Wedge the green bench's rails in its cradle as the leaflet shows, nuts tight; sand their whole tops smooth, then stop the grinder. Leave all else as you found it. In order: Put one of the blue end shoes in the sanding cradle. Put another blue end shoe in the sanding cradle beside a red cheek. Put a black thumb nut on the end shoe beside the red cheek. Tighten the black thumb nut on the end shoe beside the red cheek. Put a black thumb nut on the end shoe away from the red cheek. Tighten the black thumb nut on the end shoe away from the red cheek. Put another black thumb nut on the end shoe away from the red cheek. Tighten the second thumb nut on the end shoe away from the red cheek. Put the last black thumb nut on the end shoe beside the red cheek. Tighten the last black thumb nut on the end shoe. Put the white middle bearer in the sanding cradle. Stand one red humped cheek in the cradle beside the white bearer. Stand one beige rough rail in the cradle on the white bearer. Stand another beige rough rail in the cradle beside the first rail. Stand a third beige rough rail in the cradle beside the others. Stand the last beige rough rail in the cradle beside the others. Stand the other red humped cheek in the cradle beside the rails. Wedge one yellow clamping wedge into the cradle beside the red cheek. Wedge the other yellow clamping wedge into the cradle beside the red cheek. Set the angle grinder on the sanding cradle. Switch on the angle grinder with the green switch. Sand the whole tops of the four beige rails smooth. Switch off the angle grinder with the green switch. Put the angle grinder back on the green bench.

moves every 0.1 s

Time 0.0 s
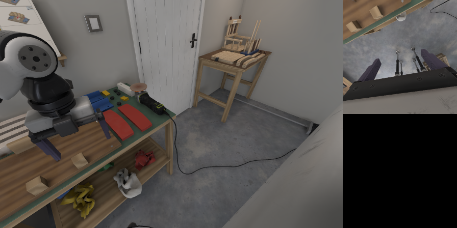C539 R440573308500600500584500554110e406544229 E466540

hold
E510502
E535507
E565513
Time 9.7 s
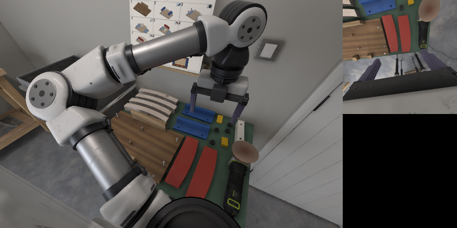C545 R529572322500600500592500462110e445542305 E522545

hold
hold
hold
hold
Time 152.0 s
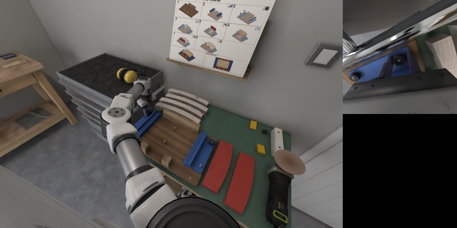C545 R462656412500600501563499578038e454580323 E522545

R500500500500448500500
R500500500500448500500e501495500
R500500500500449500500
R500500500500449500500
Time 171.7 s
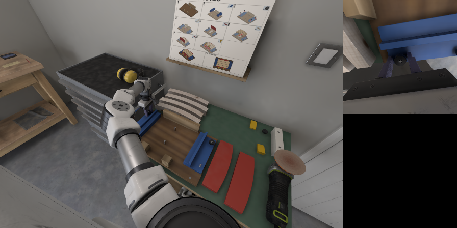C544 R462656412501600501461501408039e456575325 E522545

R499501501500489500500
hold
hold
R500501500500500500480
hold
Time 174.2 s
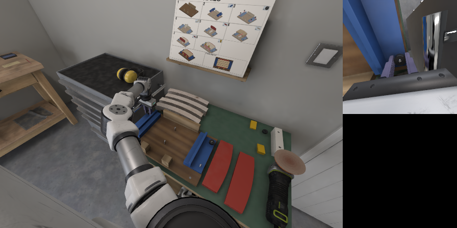C544 R462656412500600500422500562029e455578324 E522545

R501502502500553499500
R501502501500553499500
R501502501500553500500
R502502501500553500500
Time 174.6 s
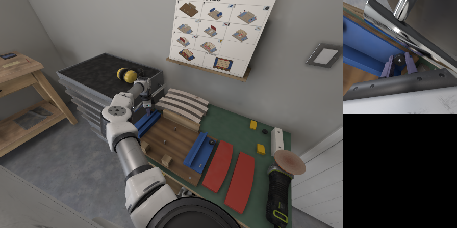C544 R462656412500600501487500599029e455579323 E522545

R502502501500553500500
R501502501500552500500
R501502501500550500500
R501502501500539500500
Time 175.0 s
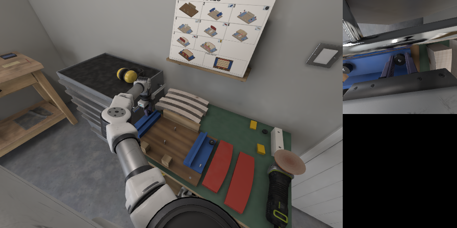C544 R462656412501600501551499586029e454580323 E522545

R501502501500526500500
R501502501500520500500
R501502501500518500500
R501502501500518500500
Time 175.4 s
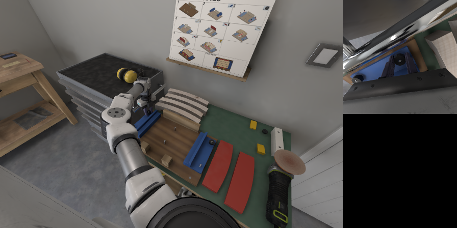C544 R462656412501600501577499564029e454581323 E522545

R500501500500499500500
hold
hold
hold
hold
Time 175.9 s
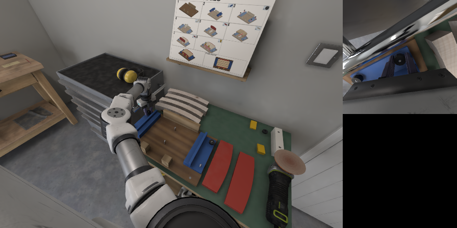C544 R462656412501600501575499566029e454581323 E522545

R500501500500509500500
R500501500500519500500
R500501500500524500500
R500501500500523500510
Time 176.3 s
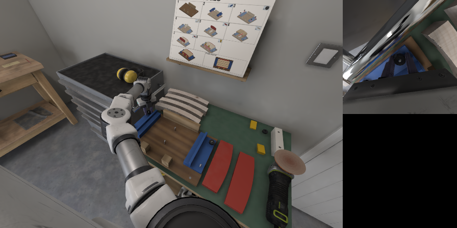C544 R462656412501600500589499546029e454581323 E522545

R500501500500516500500
hold
hold
hold
hold
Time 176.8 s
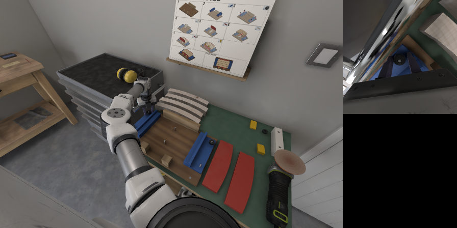C544 R462656412501600500593499538039e454581323 E522545

R501483500500498500500
R505465499500496499500
R518459495501492499500
R532465491501488499500
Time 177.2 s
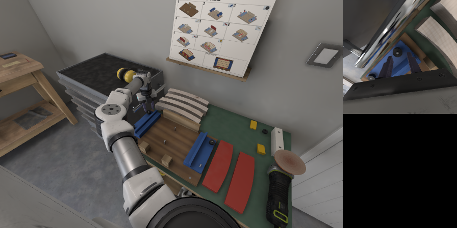C544 R466645411502600501590498544039e452574321 E522545

R543479488500487499500
R550492486500487498500
R552499485500487498500
R552500485500487498500
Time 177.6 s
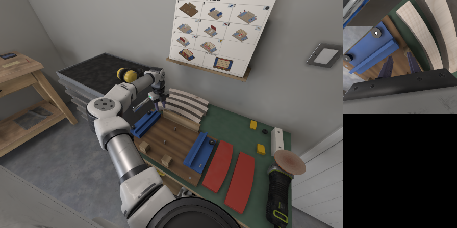C545 R486639405503600502580496560039e451568320 E522545

R553500484500487497500
R553500484500487497500
R553500485500487498500
R552500485500487498500
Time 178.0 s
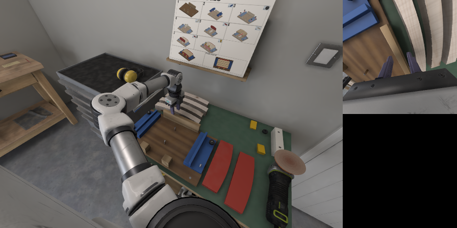C545 R509639398506600503566494575039e454566322 E522545

R552500485500487498500
R552500485500487498500
R553500485500487498500
R553500485500487497500
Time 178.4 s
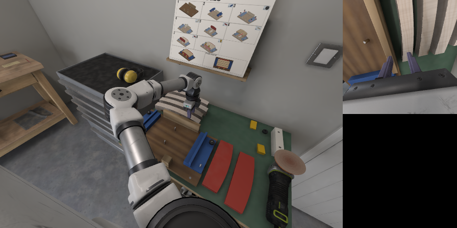C545 R531639391508600504550493586039e462565327 E522545

R552500485499487497500e525494511
R552500485499487498500e529495512
R552500485500487498500
R552500485500487498500
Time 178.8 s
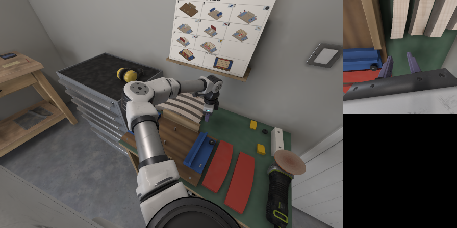C545 R554639384510599505532492594039e474563332 E522545

R552500485499487497500
R553500485499487497500
R552500485499487498500
R552500485500487498500
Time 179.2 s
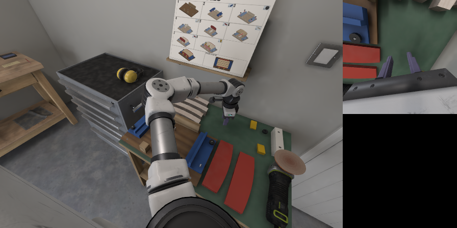C545 R577639377512599505513493599039e490563336 E522545

R552500485500487497500
R552500485499487497500
R552500485499487497500
R553500485499487497500
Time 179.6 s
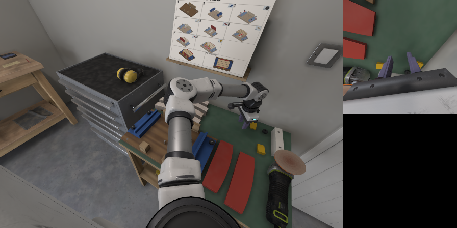C545 R597639371514599507495494600039e507564337 E522545

R553500486499488497500
R553500487499488498500
R553500492499487498500
R552500500499487497500
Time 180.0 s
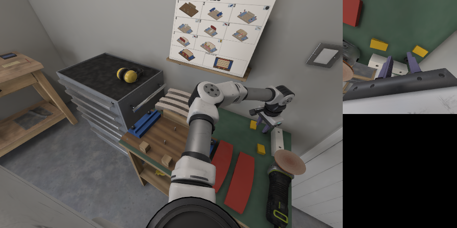C545 R620639365516598507476497597039e528567334 E522545

R545503517499487497500
R536507530499488497500
R521520525500490497500
R509530512500493498500
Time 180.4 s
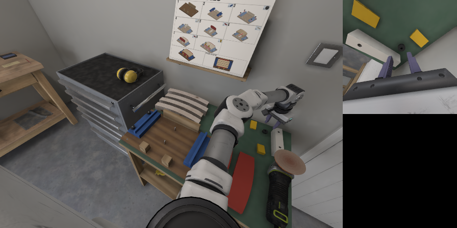C545 R639643373519598508457501590039e547575327 E522545

R502522505
hold
hold
R499500501
